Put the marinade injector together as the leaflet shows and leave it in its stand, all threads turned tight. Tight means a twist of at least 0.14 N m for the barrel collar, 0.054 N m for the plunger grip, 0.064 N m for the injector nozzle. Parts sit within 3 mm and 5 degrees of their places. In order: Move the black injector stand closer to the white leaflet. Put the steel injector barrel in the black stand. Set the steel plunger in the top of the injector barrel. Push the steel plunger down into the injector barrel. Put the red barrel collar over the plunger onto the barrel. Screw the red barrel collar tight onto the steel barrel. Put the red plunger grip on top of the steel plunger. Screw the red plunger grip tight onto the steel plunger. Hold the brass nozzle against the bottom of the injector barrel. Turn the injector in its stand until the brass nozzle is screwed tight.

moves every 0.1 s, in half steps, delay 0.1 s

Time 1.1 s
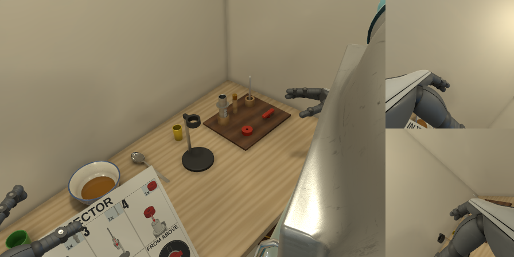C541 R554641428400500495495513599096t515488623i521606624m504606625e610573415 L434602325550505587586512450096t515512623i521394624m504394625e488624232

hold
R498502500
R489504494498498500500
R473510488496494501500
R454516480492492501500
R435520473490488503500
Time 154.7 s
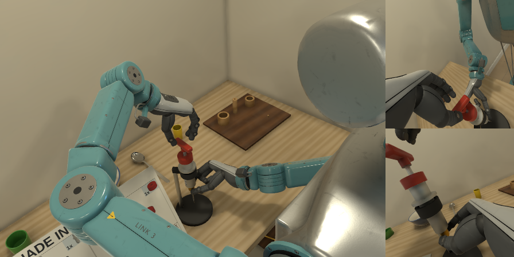C541 R481690405414542473470500595005t516533624i516560625m506545562e602669400 L478643405499600499425499434030t515475625i524431626m506430626e447603321

L499498497501404498500t500501500
L500500496501408498500
L500500496501408498500
L500500496500404500500
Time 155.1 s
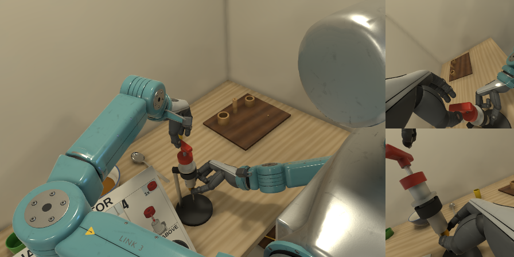C541 R481690405414542473470500595005t516533624i516560625m506545562e602669400 L478642404500600499484500401030t515476624i524431626m506430626e444596315

L501498498500394500500
L501498498500388500500
L504500498500384500500
L504500498500384500500e559488576
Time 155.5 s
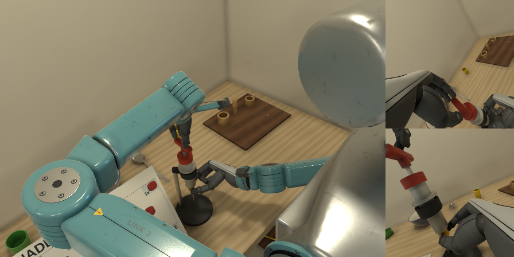C541 R481690405414542473470500595005t516533624i516560625m506545562e602669400 L478642404501600500557499418030t515476624i524431626m506430626e451592326

L504500498500384500500e569486578
L504500498499384502500e580466576
L506500499499384502500e587472573
L504498500499406502500
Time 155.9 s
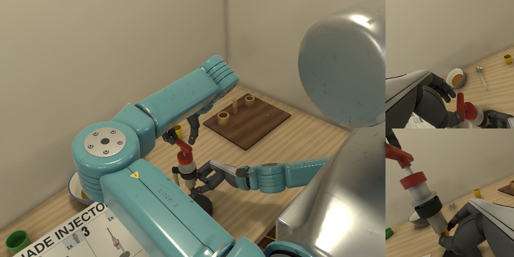C541 R481690405414542473470500595005t516533624i516560625m506545562e602669400 L479642403500600501599500488030t515476624i524431626m506430626e466588341

L506500499500450500500
hold
hold
L500500500
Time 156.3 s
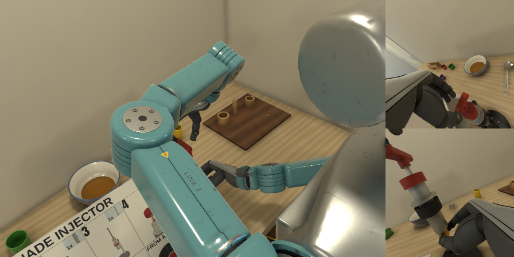C541 R481690405414542473470500595005t516533624i516560625m506545562e602669400 L480642403500600501598500521030t515476624i524431626m506430626e471589344

L499502502
L494506501
L494512501
L496524502
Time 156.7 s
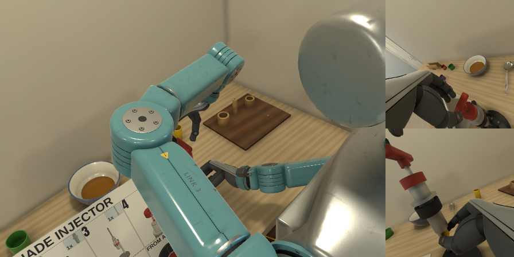C541 R481690405414542473470500595005t516533624i516560625m506545562e602669400 L479643403500600501598500520030t515476624i524431626m506430626e471589344

L499528502500520500500
L498518499500564500500e456490465
L498506499500602500500e434474443
L498500496500616500500
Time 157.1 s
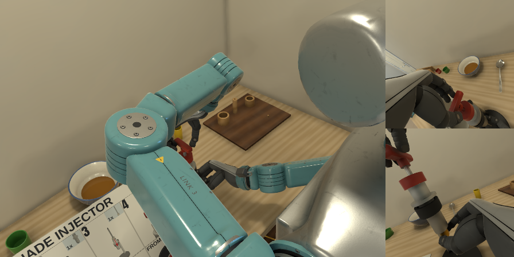C541 R481690405414542473470500595005t516533624i516560625m506545562e602669400 L479647404500600500600500490031t515476625i524431626m506430626e463588338

L500500500500616500500
L499500502498616499500e432502420
L501500503498616499500
L499500502501614498500t499499500i500500499e452516430
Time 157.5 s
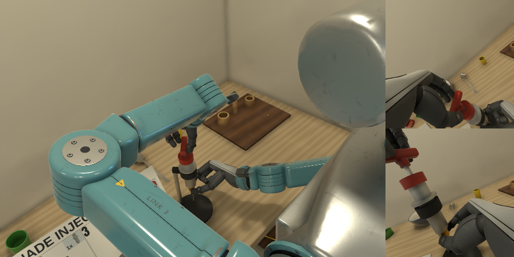C541 R481690405414542473470500595005t516533624i516560625m506545562e602669400 L478648404500600499558499419031t515476625i524431626m506430626e449588323

L498500503501606498500e467508447
L497498505501596498500
L499498506501588498500
L500500504501584498500
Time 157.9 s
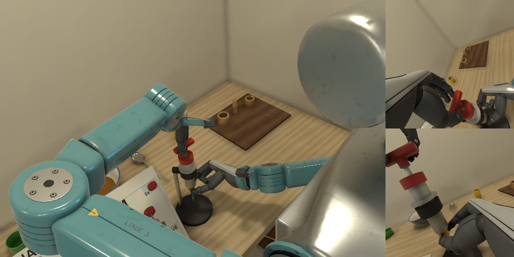C541 R481690405414542473470500595005t516533624i516560625m506545562e602669400 L478648404500600499487499401030t515476625i524430625m506430626e444592315

L501498506500584500500e504562517
L502500504502588501500e516578536
L503502502500596500500i500501500
L503502502500604500500t500500499
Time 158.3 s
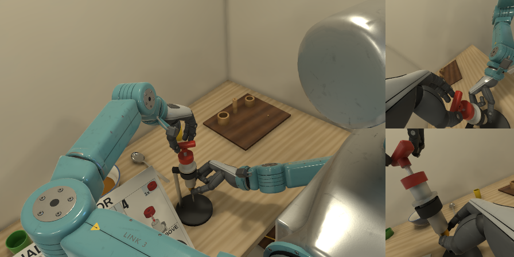C541 R481690405414542473470500595005t516533624i516560625m506545562e602669400 L479648405500600500432500427030t515476625i524430625m506430626e447605322

L506500501502604501500
L504500500502598501500
L503498499501584503500
L503490499m500501499
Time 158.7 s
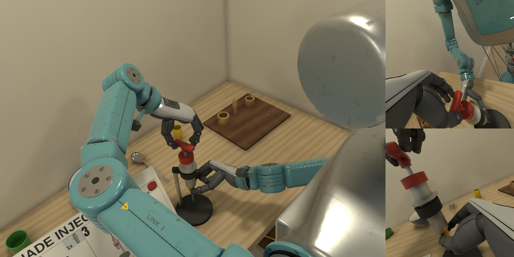C541 R481690405414542473470500595005t516533624i516560625m506545562e602669400 L479648405501600500402501482031t515476624i524431625m506430626e458606335

L500484500498500503500t500495500i500501500m500503499
L494480501498450503500t501494499i500502500m500504499
L493480500501412503500t500498500i500501500m500501500e418502419
L495484497502394501500t500503501i500499501m500498501e416500401
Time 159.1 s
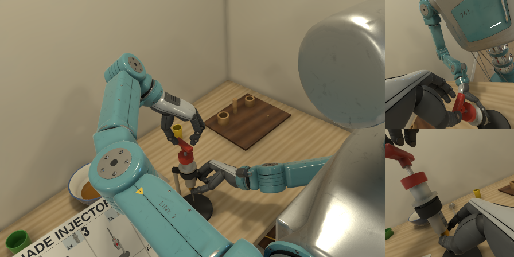C541 R481690405414542473470500595005t516533624i516560625m506545562e602669400 L480645406500600499401500487026t515473624i524432625m506433625e460604337

L496488495501388498500i500498500e432486408
L498494496501394498500i500499500
L499498497501402498500m500499500
L500500496501408498500
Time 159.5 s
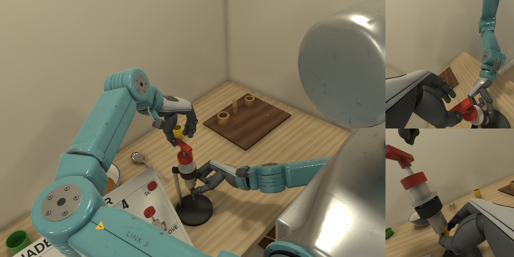C541 R481690405414542473470500595005t516533624i516560625m506545562e602669400 L478642405499600499445499417030t515476625i524431625m506431626e445600317

L500500496501410498500e494448482
L502500497501410498500
L502498497500404500500
L501500498500396500500
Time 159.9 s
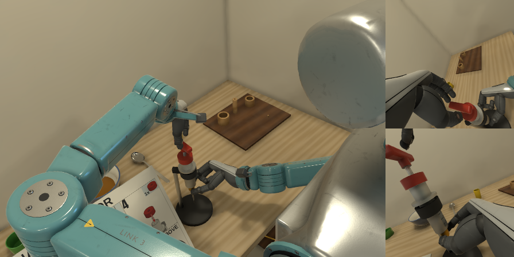C541 R481690405414542473470500595005t516533624i516560625m506545562e602669400 L478642404500600499507499400030t515476625i524431625m506431626e445591317

L501498498500390500500e540476560
L502500497500386500500
L504498498502384501500e565486578
L506500499500384500500
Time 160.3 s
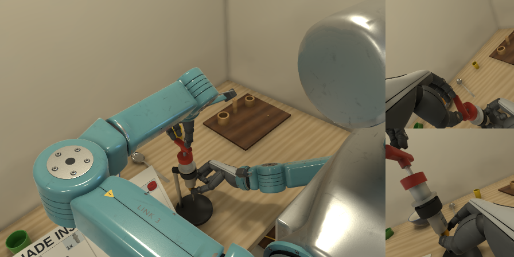C541 R481690405414542473470500595005t516533624i516560625m506545562e602669400 L479642403501600500576500436030t515476625i524431625m506431626e455587330

L506500499498384499500e576502578
L506502499498386499500e578506567
L506500499499418502500
L504500498499464502500
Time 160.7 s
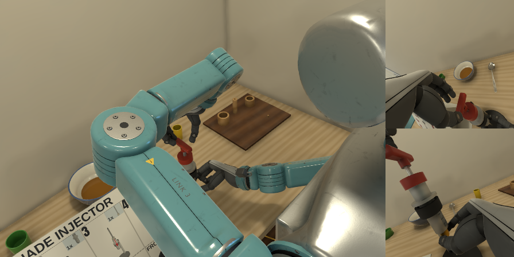C541 R481690405414542473470500595005t516533624i516560625m506545562e602669400 L479642403501600501599499511030t515476625i524431625m506431626e470588344

L501500498
hold
hold
L499504502500500500500
